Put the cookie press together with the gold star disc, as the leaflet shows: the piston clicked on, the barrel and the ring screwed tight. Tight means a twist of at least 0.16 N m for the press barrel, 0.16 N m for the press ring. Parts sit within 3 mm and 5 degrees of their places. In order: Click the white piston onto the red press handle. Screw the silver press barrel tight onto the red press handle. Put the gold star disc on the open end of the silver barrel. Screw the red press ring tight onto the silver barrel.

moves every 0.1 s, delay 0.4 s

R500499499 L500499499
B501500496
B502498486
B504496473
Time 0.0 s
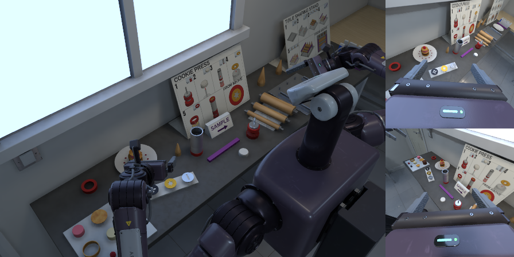C544 R590699515413549498493493600110e680659439 L468705425514555582599486492110e470707307

B507495460
L502500500 B509493449
B510492440
B511491433
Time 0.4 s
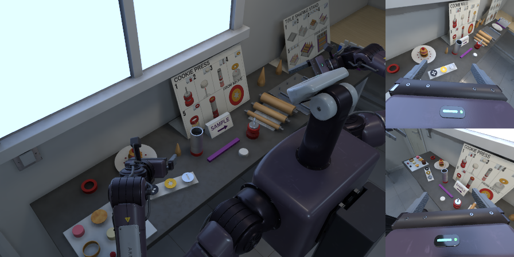C544 R593698515413549500496493600110e681659438 L469705429517555582598486490110e468707309

B512490429
B512490427
B512490428
B511491431
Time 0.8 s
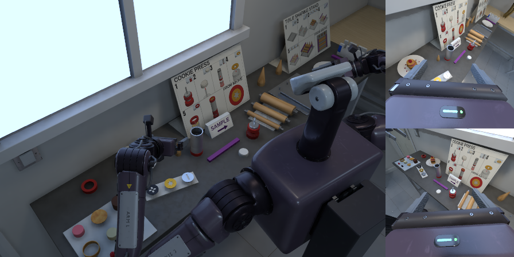C544 R616699516414549514513493599110e689659426 L480706451530555578595486473110e460707331

B510492437
B509493446
B508494456
B506496468
